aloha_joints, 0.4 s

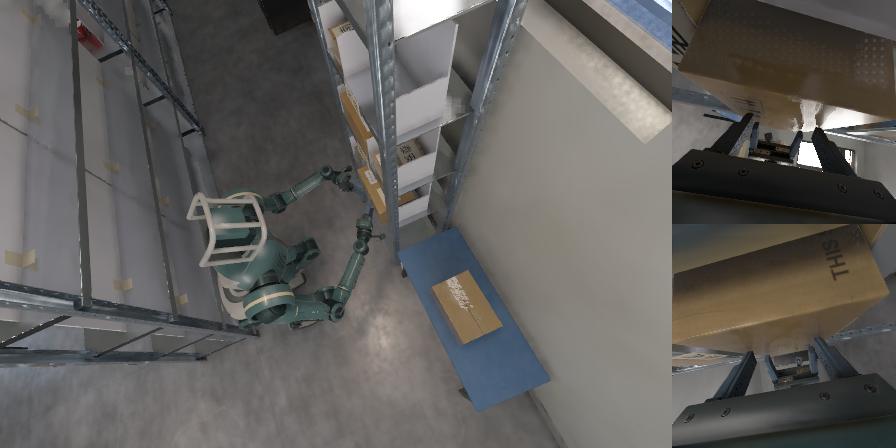R joints 31 11 -51 78 113 -10 7, 557 104 222, 57 82 0, 0 0 -100, 80. L joints 14 19 3 80 105 -62 6, 557 200 223, 57 -82 0, 0 0 100, 81. Torso joints 164. Base. Camera 410 -545 1619, -2 41 -91, 92 -36 -19
[0.246, 0.335, 0.058, 1.401, 1.827, -1.076, 0.113, 0.74, 0.542, 0.190, -0.890, 1.366, 1.971, -0.175, 0.125, 0.73, 0.164, 0.000, 0.000, 0.000]

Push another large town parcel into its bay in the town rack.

[0.195, 0.253, 0.051, 1.504, 1.669, -0.791, 0.199, 0.74, 0.668, 0.187, -1.135, 1.343, 2.066, 0.271, 0.176, 0.73, 0.165, 0.000, 0.000, 0.000]
